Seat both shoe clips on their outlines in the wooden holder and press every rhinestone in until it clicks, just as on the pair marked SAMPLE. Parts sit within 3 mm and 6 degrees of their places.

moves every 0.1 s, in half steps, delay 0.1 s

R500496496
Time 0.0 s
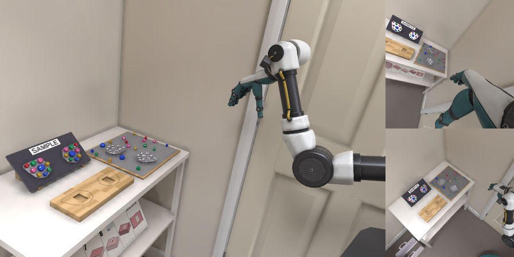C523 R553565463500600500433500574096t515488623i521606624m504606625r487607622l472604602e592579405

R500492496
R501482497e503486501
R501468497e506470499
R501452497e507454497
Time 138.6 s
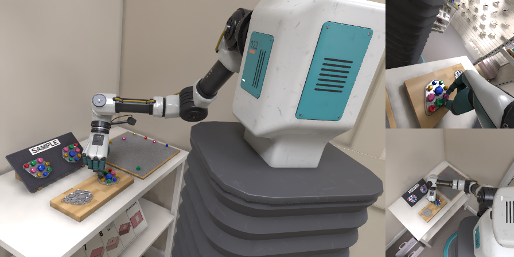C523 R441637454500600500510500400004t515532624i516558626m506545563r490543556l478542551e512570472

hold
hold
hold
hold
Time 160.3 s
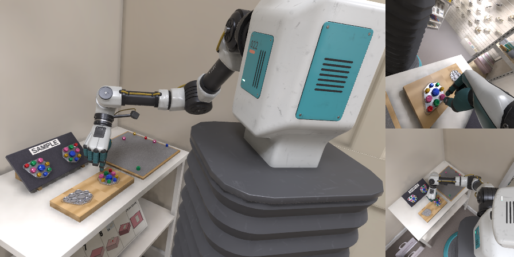C523 R441631458500600500497500400000t514535625i516556626m506543574r490541566l478539559e515566479

R460498604500560500500i499507500
R456496615503566501500
R454496616503568501500
R458502605501562502500
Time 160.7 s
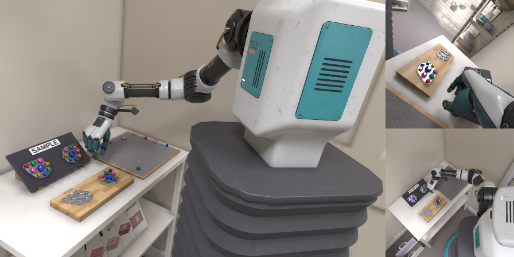C523 R432631479501600500457500410011t515528624i515565626m506544574r490541566l478539559e514558486

R465508586501552502500
R476514559501538502500
R485518535503524501500
R492520517502512499500
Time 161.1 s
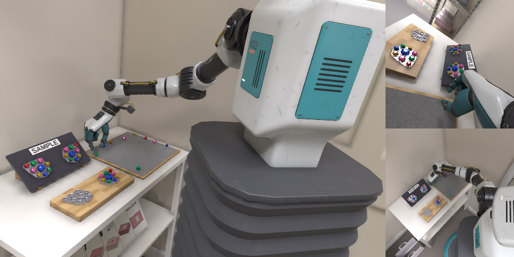C523 R425633495500600500430500429011t515528624i515565626m506544574r490541566l478539559e510556486

R497518508502506499500
R498508501
hold
hold
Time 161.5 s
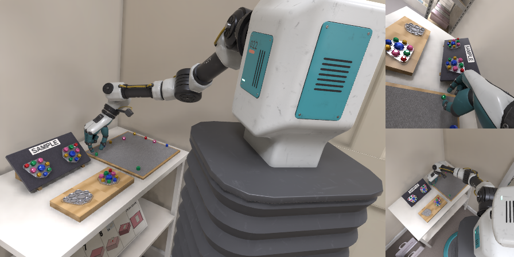C523 R424637497500600500427500432011t515528624i515565626m506544574r490541566l478539559e506557483

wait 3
R503496497
hold
R503494497
hold
hold
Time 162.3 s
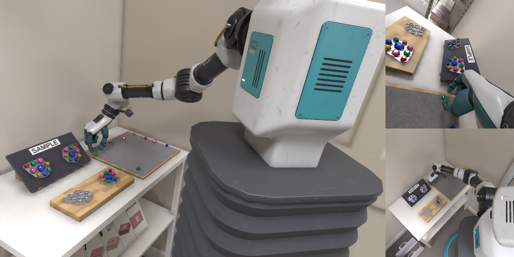C523 R424637497500600500427501432011t515528624i515565626m506544574r490541566l478539559e507558483

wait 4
R502508499
R501518497499500503500
R501520497
R501512497500500500500
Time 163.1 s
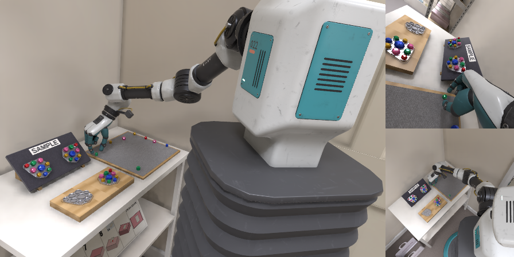C523 R424638497500600500427500432011t515528624i515565626m506544574r490541566l478539559e505558482

R503504497
hold
hold
hold
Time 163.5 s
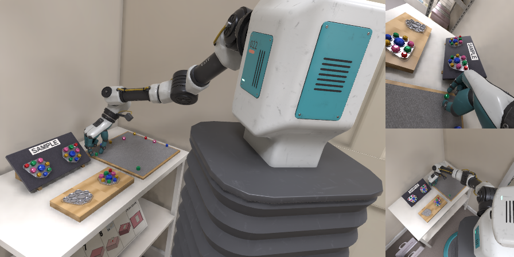C523 R424641497500600500427500432011t515528624i515565626m506544574r490541566l478539559e503559480

Rt500504501i501493500
R501496497
Rt500505500i501492499
Rt500506500i501493500
Rt500506500i501494500
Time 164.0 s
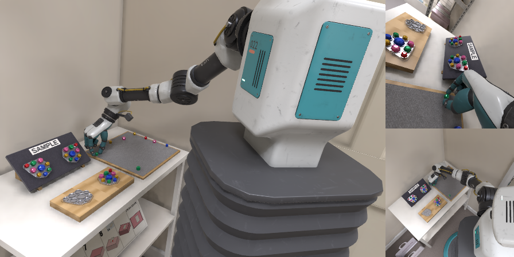C523 R424641497500600500427500432004t515532625i516558626m506544574r490541566l478539559e503559480

Rt501503499i501496498
Rt501507497i501493496m500500498r500500498l501500499
Rt502512496i502489495m500500497r500500497l501500497
Rt501512496m500500497
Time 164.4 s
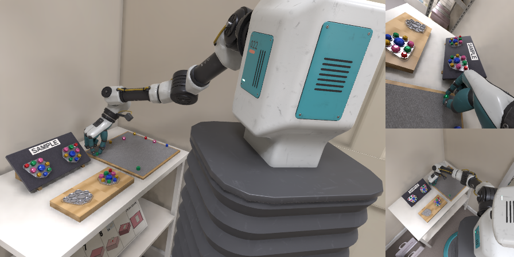C523 R424641497500600500427500432002t515533625i516556626m506544574r490541566l479539559e503559480

Rt501512496i502489496m500500497r500500497l501500497
Rm500500497r500500497
Ri501488496m500500497l500501498
Rm500500497r500500497l500500498
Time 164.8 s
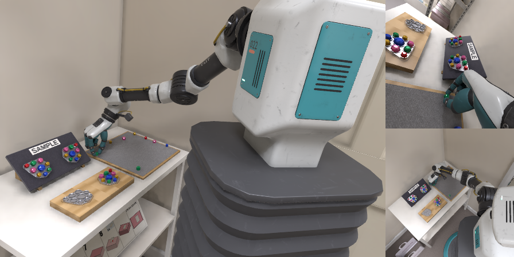C523 R424641497500600500427500432000t515534624i517556626m506544569r490540562l479539555e503559480

R503494497
R504486498t502511497m500500497r500501497l500501498
R502478499
R502470495500502500500m500500497
